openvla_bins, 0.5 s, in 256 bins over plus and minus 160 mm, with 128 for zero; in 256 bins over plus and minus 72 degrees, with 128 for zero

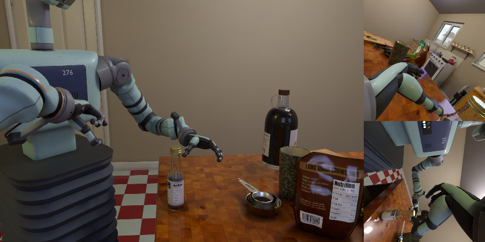R -172 27 592, 57 66 49, -8 -54 83, 38, tips 13 5 95, 13 74 96, 6 36 62. L 58 101 789, -12 46 -88, -99 -5 11, 81, tips 13 10 103, 17 -89 104, 4 -90 105. Camera 429, 0 -97 -25

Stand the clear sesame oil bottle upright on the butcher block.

128 128 128 128 128 128 119 128 128 128 128 128 128 128 128 128 138 125 133 128 123 127 255 128 128 128 128 128 128 128 128 128
